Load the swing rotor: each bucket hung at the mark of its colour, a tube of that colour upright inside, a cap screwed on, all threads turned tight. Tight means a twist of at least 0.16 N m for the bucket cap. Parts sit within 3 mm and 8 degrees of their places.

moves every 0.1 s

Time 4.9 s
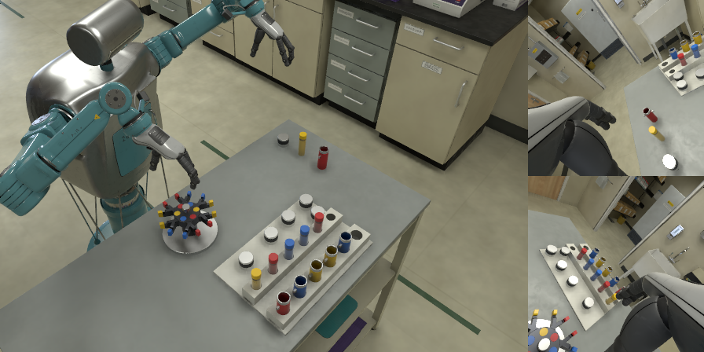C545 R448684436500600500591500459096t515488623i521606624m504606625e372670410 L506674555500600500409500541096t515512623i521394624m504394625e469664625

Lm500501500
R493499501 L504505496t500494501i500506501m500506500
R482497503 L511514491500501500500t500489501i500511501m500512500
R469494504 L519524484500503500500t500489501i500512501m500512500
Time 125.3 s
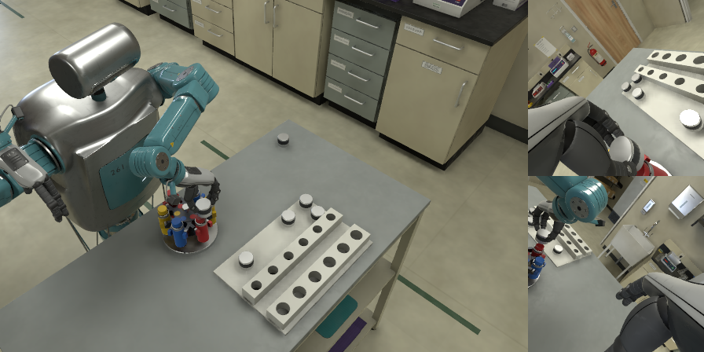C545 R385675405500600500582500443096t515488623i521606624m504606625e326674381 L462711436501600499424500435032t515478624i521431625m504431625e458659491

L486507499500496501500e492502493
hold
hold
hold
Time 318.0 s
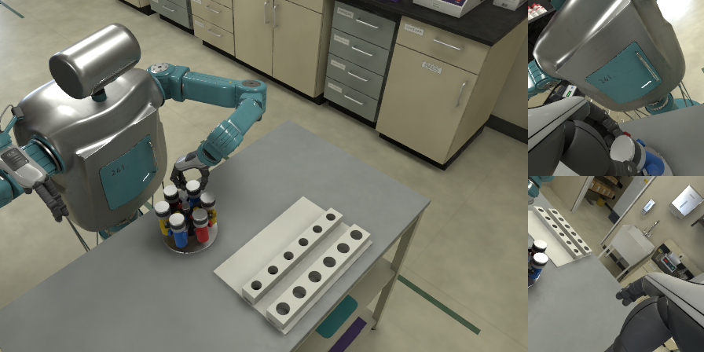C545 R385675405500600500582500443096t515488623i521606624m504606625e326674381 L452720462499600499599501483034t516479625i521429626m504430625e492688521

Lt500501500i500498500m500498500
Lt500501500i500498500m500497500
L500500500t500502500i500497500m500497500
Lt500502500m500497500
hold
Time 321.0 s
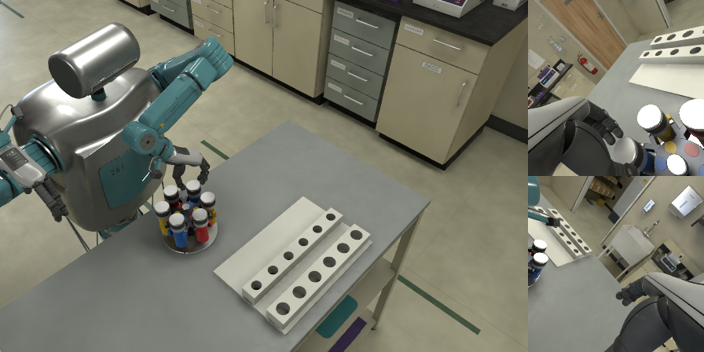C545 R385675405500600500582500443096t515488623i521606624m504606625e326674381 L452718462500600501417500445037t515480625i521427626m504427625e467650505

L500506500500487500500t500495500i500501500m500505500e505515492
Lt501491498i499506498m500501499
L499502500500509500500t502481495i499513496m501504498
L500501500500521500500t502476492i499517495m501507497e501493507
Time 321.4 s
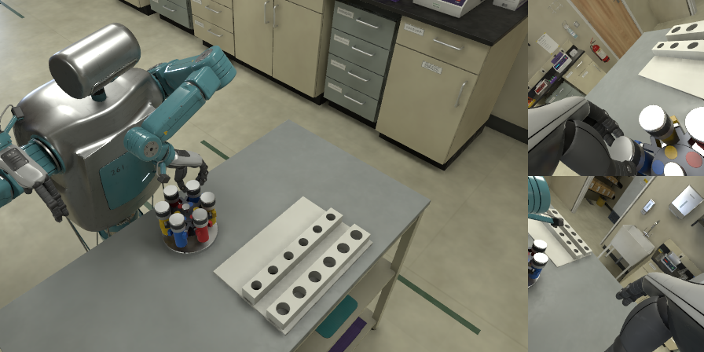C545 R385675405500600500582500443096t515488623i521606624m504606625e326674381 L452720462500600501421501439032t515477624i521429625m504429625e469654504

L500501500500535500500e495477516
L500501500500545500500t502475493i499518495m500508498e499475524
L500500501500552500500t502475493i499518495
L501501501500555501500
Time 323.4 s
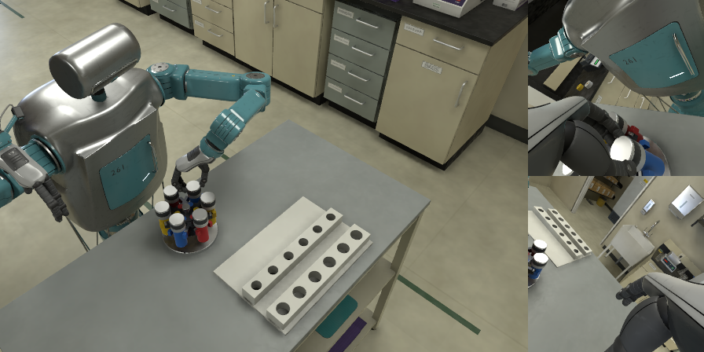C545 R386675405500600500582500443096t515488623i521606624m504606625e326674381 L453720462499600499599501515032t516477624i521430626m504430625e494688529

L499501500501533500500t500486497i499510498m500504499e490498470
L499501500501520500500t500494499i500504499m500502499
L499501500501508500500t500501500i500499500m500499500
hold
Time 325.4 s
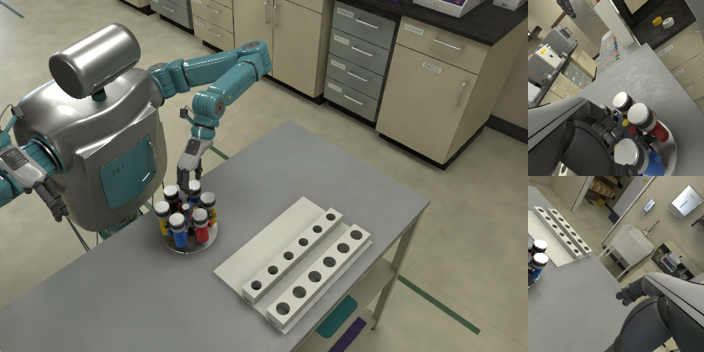C545 R385675406500600500582500443096t515488623i521606624m504606625e326674381 L452718462500600499531501595041t515482625i521425626m504426625e494671549

L500500500500453500500e488468491
L500499500500452500500e484464481
L500499500499451500500
L499500499500448500500e478467460
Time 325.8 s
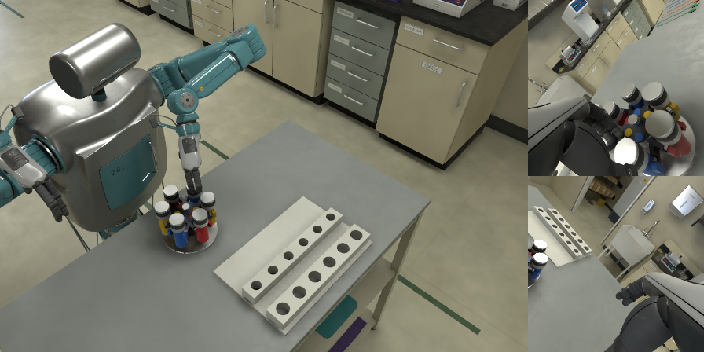C545 R385675406500600500582500443096t515488623i521606624m504606625e326674381 L452718462501600500462500593041t515481625i521425626m504426625e488657542

L500500499500444500500
L500500499500442500500e466472449
L499500500500442500500
L499500500501442500500
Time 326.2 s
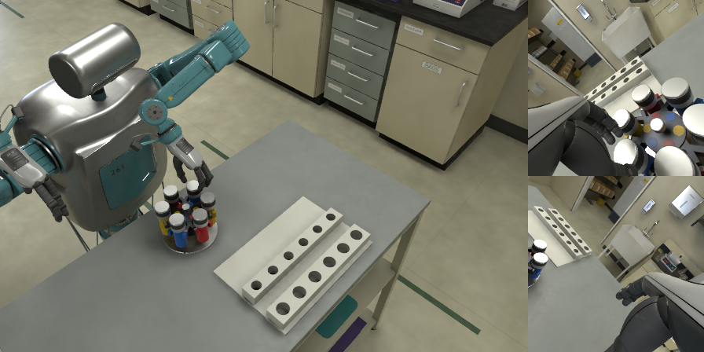C545 R385675405500600500582500443096t515488623i521606624m504606625e326674381 L453718462500600500406501535041t515481625i521425626m504426625e475646522

L499501500501442500500
L499502500501445500500
L499503500500450500500t500498500i500502500m500501500e491516471
L500505500500461500500t500494500i500506500m500505500e503525478
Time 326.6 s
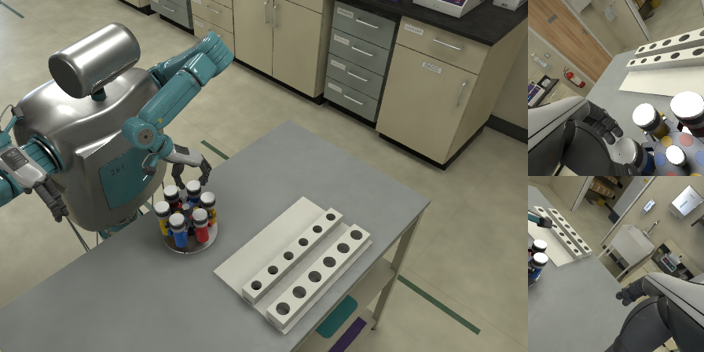C545 R385675405500600500582500443096t515488623i521606624m504606625e326674381 L452718462500600500410500457040t515481625i521426626m504426625e467648507

L500507500501474500500e507524485
L499506500501486500500t500495500i499500500m500505500e506518491
Lt501492499i499506499m500501500e504509497
L500502500500508500500t502482496i499513497m500504499
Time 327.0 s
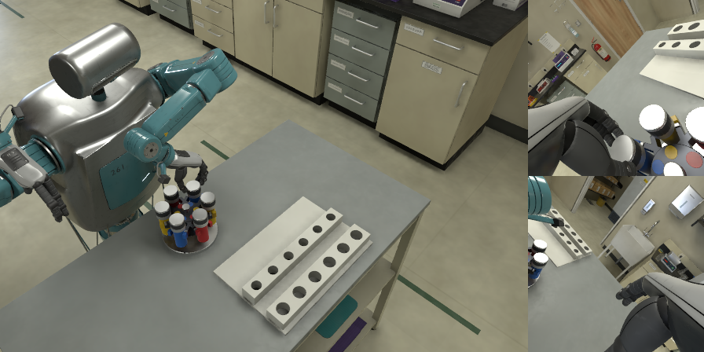C545 R385675405500600500582500443096t515488623i521606624m504606625e326674381 L452720462500600501424501435034t515477625i521427626m504429625e469655503

L500501500500520500500t503476492i499518495m500507497e501491508
L500501500499533500500t502479494i500516496m500506498e495476516
L500501500499545500500t502482495i500515496m500505498e498473524
L500500500500552500500i500514496m501504499
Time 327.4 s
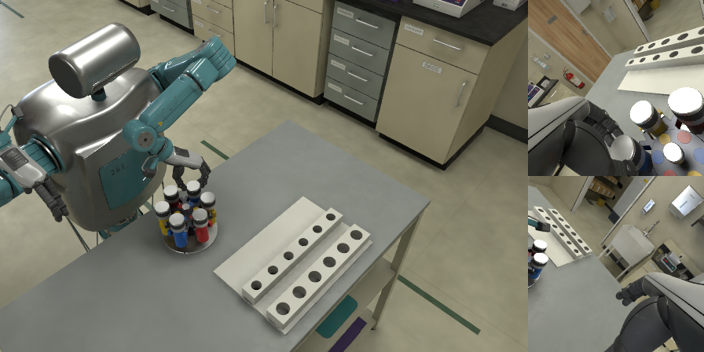C545 R385675406500600500582500443096t515488623i521606624m504606625e326674381 L452720462501600500403501474032t515476624i521429626m504430625e469648509

L501501500501554501500
L501501500500555501500t501482495
L500500500500556500500t501481495
L500500500500556500500t501480495i499514497
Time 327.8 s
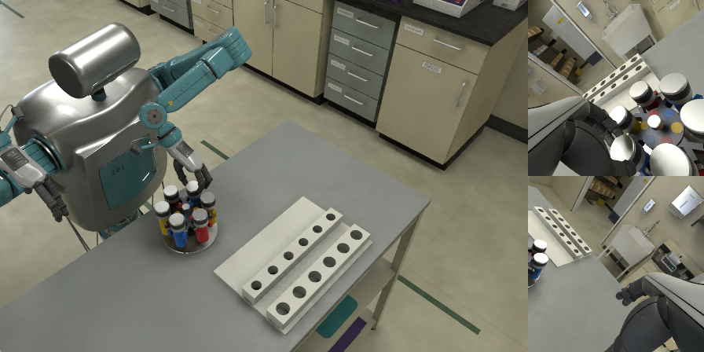C545 R385675405500600500583500443096t515488623i521606624m504606625e326674381 L452720462501600501415501553032t515476624i521429625m504430625e480651525

L500501500500555500500t501479494i499515496
L500501500499553500500t502480494e525528549
L500501500500552501500
L500501500500550501500m500505498
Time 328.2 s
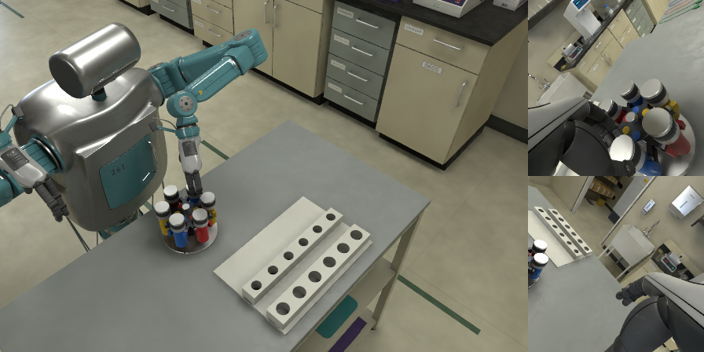C545 R386675406500600500583500444096t515488623i521606624m504606625e326674381 L452720462501600500478500597032t515476624i521429625m504430625e491662544

L501501499499547500500
L501500499499545500500t502479494i500516496
L500500499500546500500t502478494e510538494
L500501499500548500500i499516496m500505499e509545481
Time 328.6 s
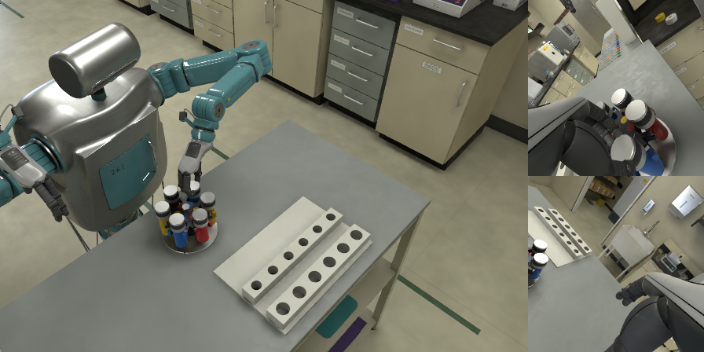C545 R385675406500600500582500443096t515488623i521606624m504606625e326674381 L453720462500600499544500590032t515476624i522429625m504430624e495675548

L500501500500551500500
L500501500500554500500
L499501499500554500500
L499500499501552500500
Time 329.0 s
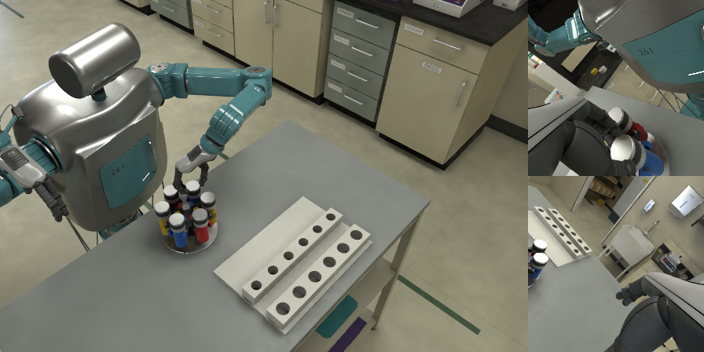C545 R385675405500600500582500443096t515488623i521606624m504606625e326674381 L453720462499600498594501535031t516476624i521429625m504430625e495687535

L499500500501544500500e489503458
L499500500501535500500t501481495i500515496m500504498
L499500501501522499500t500492499i500507499m500502500
Lt500501500i500499500m500499500
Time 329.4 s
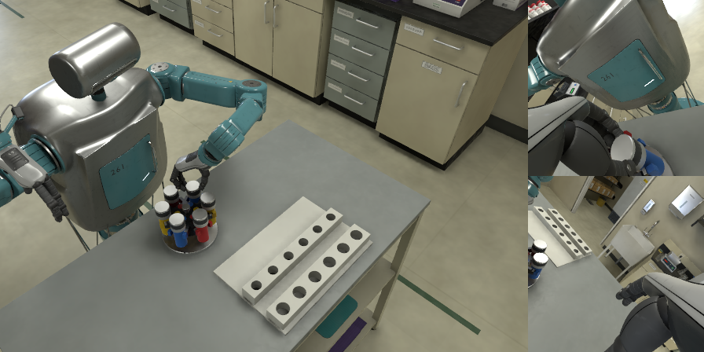C545 R386675405500600500582500443096t515488623i521606624m504606625e326674381 L452720462498600499599502485032t516477624i522429625m504430625e492689522

hold
Lt500501500i500498500m500498500
L500500500500501500500t500501500i500498500m500497500
Lt500502500i500498500
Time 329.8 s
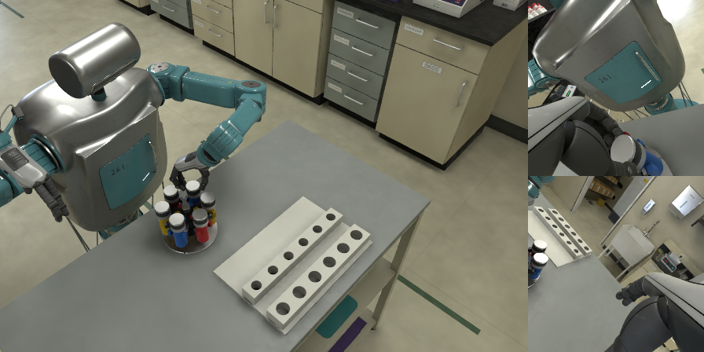C545 R386675405500600500582500443096t515488623i521606624m504606625e326674381 L452720462499600499599501483037t516479624i521426626m504428625e491688521

hold
Lm500499500
hold
Lm500499500
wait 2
L500497500500490500500
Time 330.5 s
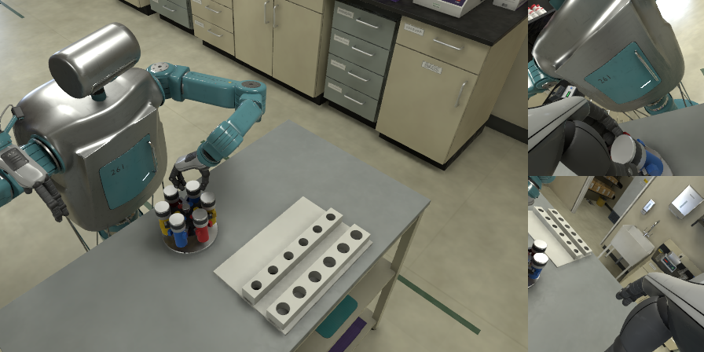C545 R385675405500600500582500443096t515488623i521606624m504606625e326674381 L452720462498600500599501484040t516480624i521425626m504426625e491688521

L500494500500478500500
L500494500500465499500e510492532
L500496500500455500500t500501500e510488541
L501498501500448500500e508487545
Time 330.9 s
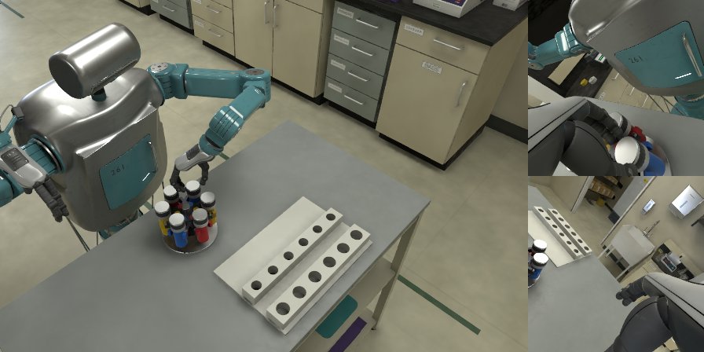C545 R386675405500600500583500443096t515488623i521606624m504606625e326674381 L453718462500600499592500539040t515481624i521425626m504426625e495685533

L500499501500446501500
L500500500499448501500
L500500500499451500500e497474526
L499500501499453500500
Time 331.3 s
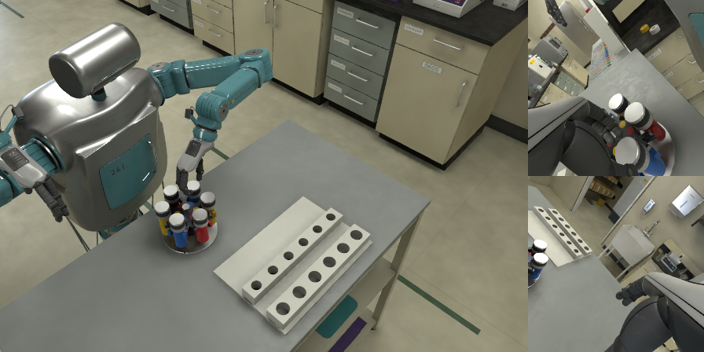C545 R386675405500600500582500443096t515488623i521606624m504606625e326674381 L453718462501600499541500591041t515481624i521425626m504426625e495677547

L499499501500454501500
L499500500500453501500
L500500499500452500500
L500500499499450500500e487470471
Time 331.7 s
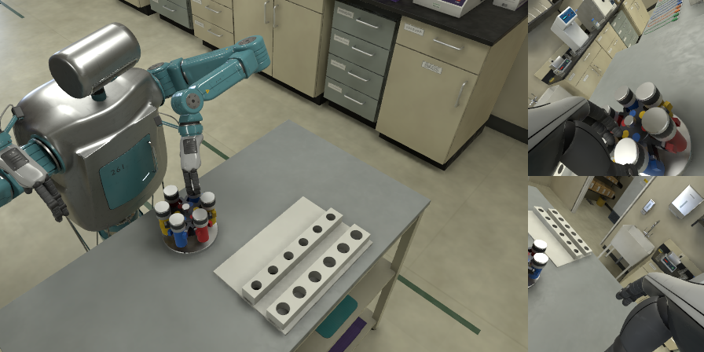C545 R386675405500600500582500443096t515488623i521606624m504606625e326674381 L452718462501600500473500596041t515481624i521425626m504426625e492666545

L500500500499447500500
L500500499500445500500
L499500499501444500500e471475447
L499500500501444500500
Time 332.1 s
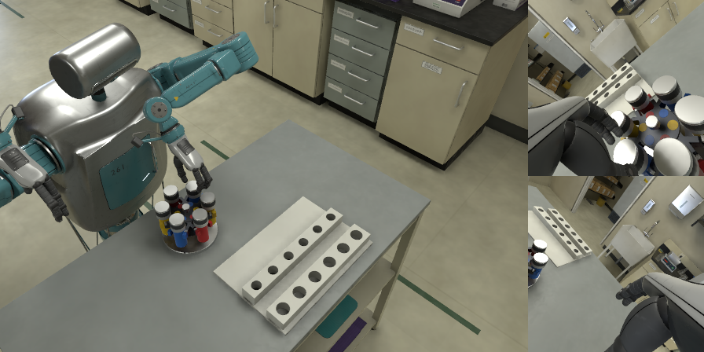C545 R386675405500600500582500443096t515488623i521606624m504606625e326674381 L452718462500600500412500548041t515481624i521425626m504426625e483655526

L499500500500445500500e469486456
L500500500501445500500e464481464
L500500500501445500500e460478470
L499500500500446499500e477499472
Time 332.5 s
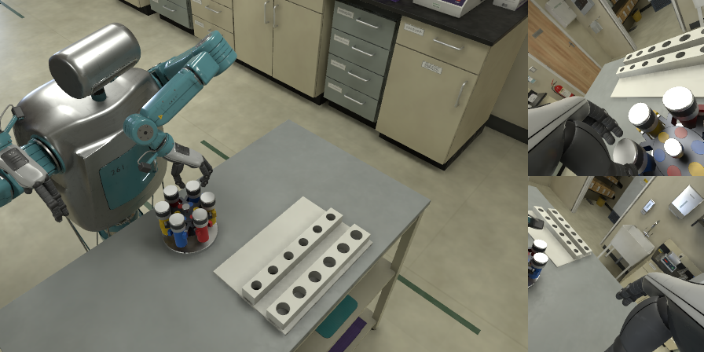C545 R385675405500600500582500443096t515488623i521606624m504606625e326674381 L452718462500600500405501469041t515481624i521425626m504426625e469647511

L499502500500449500500e497521475
L500505500501456501500t500497500i500504500m500503500e494512482
L500506500501468500500t500495500i500506500m500504500e479489490
L499505500500480499500i500506500m500504500e474480495
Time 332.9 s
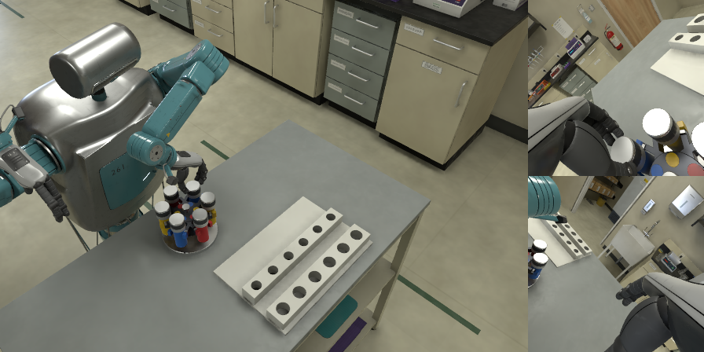C545 R386675405500600500582500443096t515488623i521606624m504606625e326674381 L452720462500600502437501422035t515479624i521428626m504429625e464649503

L499504500500490500500t500501500i500501499m500504500e484488498
L501502500500500500500i500500499m500504500e496497500
L501501500500512500500t500493499i499506499m501501500e508504503
L500500500500524500500t501480496i499513498m501503499e519512505
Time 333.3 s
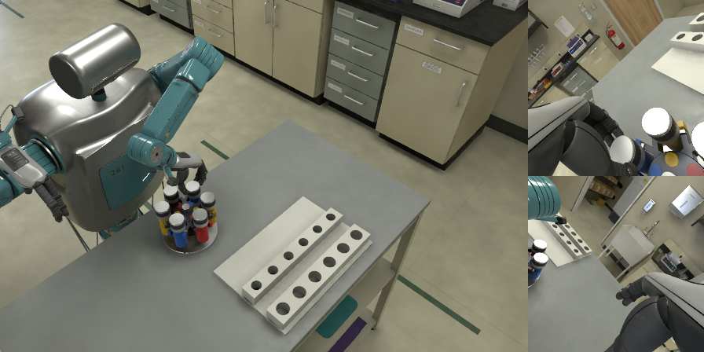C545 R385675405500600500583500443096t515488623i521606624m504606625e326674381 L452721462500600502432501427034t515479624i521429625m504431625e461647503

L500501500500537500500t502477495i499514497m500504498e527517509
L500501500499546500500t501480495i500515496m500505498e516499517
L501500500499551500500t502478494i500517496m500506498e508485525
L500500500500553500500t502475493i499518495
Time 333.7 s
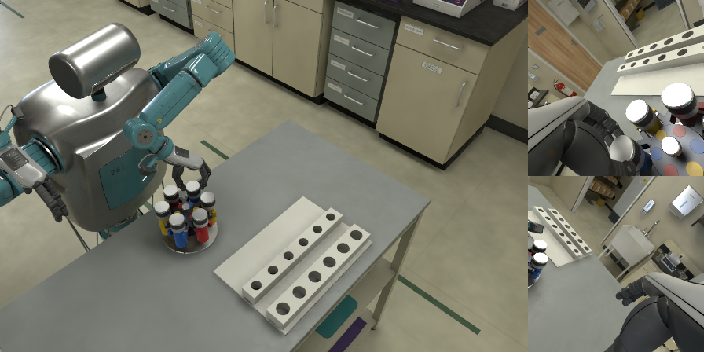C545 R385675405500600500583500443096t515488623i521606624m504606625e326674381 L452721462501600500401501486032t515477624i522430626m504431625e468647509

L500500500500554500500t502472491i499520494m500507497
L501501500500553500500
L501500501500551500500m501507498
L501500500500547500500
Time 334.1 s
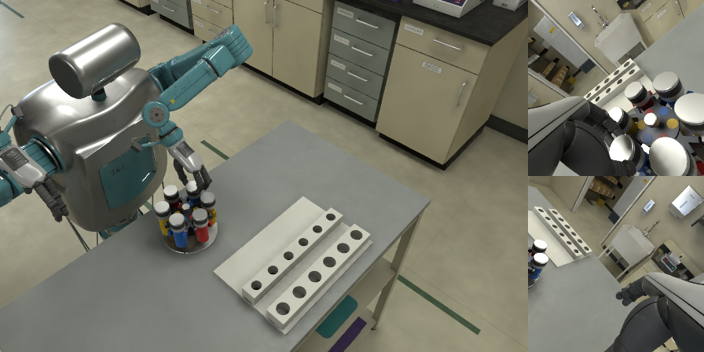C545 R385675406500600500583500444096t515488623i521606624m504606625e326674381 L452721462501600500419501559031t515476624i522430626m504431625e479649525

L501500500500538500500
L500500500500528500500
L500500499500515500500
hold
